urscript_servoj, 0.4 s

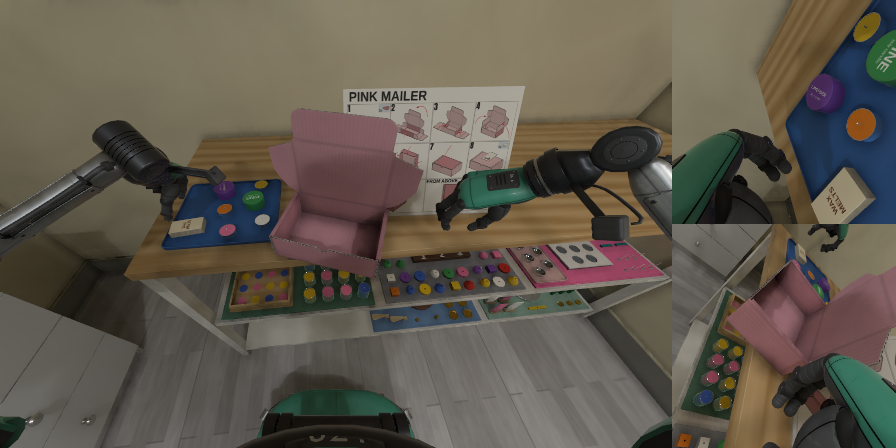R joints 21 58 -1 121 86 -82 -46, 434 -247 107, 20 -5 -98, 25 97 0, 31, tips 15 24 124, 24 70 126, 7 70 126, -10 40 66, -22 39 60. L joints 47 63 -38 116 30 -94 38, 508 369 92, -8 41 -91, -98 -20 0, 58, tips 15 -10 124, 23 -83 125, 7 -84 125, -10 -40 66, -21 -39 59. Torso joints 242. Base. Head 0 41. Camera 138 0 441, 66 0 -75, 0 -100 0
servoj([0.3593, 1.0085, -0.0250, 2.1158, 1.5074, -1.4377, -0.8099]) # right
rq_move(172) # right
set_thumb([0.015, 0.024, 0.124]) # right
set_index([0.024, 0.070, 0.126]) # right
set_middle([0.007, 0.070, 0.126]) # right
set_ring([-0.010, 0.040, 0.066]) # right
set_little([-0.022, 0.039, 0.060]) # right
servoj([0.8143, 1.1000, -0.6617, 2.0314, 0.5250, -1.6403, 0.6579]) # left
rq_move(101) # left
set_thumb([0.015, -0.010, 0.124]) # left
set_index([0.023, -0.083, 0.125]) # left
set_middle([0.007, -0.084, 0.125]) # left
set_ring([-0.010, -0.040, 0.066]) # left
set_little([-0.021, -0.039, 0.059]) # left
set_torso([0.242])
set_base([0.000, 0.000, 0.0000])
set_head([0.0009, 0.7191])

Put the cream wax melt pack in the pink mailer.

servoj([0.3594, 1.0081, -0.0254, 2.1147, 1.5076, -1.4375, -0.8107]) # right
set_index([0.024, 0.071, 0.126]) # right
set_little([-0.021, 0.039, 0.060]) # right
servoj([0.7884, 1.0781, -0.6943, 2.0205, 0.4574, -1.6437, 0.7018]) # left
rq_move(99) # left
set_ring([-0.010, -0.041, 0.065]) # left
set_base([0.000, 0.000, -0.0002])
set_head([-0.0017, 0.7192])
